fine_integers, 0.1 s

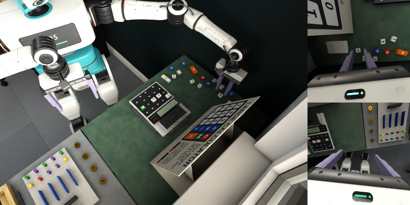R 373 8 254, 0 0 -100, 0 -100 0, 128. L 467 646 57, 0 -1 -100, -93 -37 0, 38. Base. Camera 874 121 905, -49 19 -85, 41 91 -3
37269,779,25438,-31414,9,-15,12800,46698,64581,5692,25965,-17550,138,3831,0,0,0

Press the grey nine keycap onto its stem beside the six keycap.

37260,773,25432,-31412,7,3,12800,46927,64911,4792,26112,-17485,107,3831,-2,3,1
